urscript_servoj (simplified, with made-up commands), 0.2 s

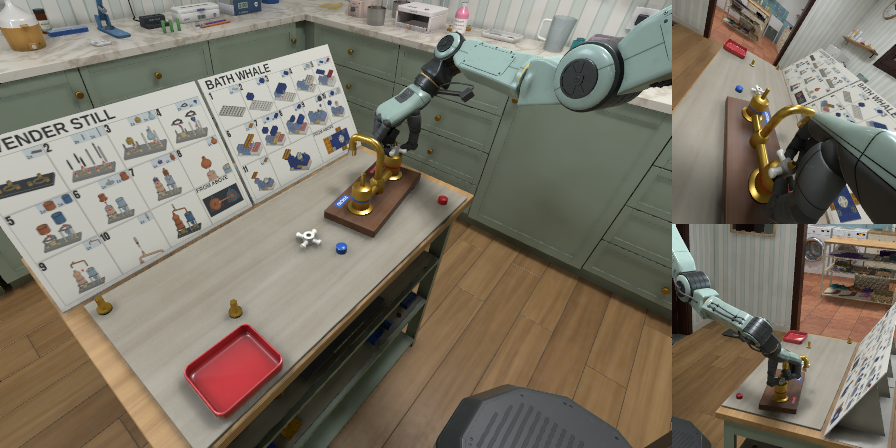R joints 24 40 46 39 -84 -89, 699 -128 94, 2 3 -100, 47 88 4, 15, tips 22 28 129, 24 73 131, 8 52 89, -13 48 80. Torso joints 691. Base. Camera 264 590 561, 49 -58 -65, -74 -67 4
servoj([0.4156, 0.6994, 0.8033, 0.6849, -1.4715, -1.5535])
rq_move(222)
set_thumb([0.022, 0.028, 0.129])
set_index([0.024, 0.073, 0.131])
set_middle([0.008, 0.052, 0.089])
set_ring([-0.013, 0.048, 0.080])
set_torso([0.691])
set_base([0.000, 0.000, 0.0000])

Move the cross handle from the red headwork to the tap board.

servoj([0.4166, 0.6972, 0.8082, 0.6851, -1.4742, -1.5527])
rq_move(242)
set_thumb([0.023, 0.037, 0.126])
set_index([0.026, 0.066, 0.127])
set_middle([0.008, 0.052, 0.087])
set_ring([-0.013, 0.048, 0.077])
set_base([0.000, 0.000, -0.0001])
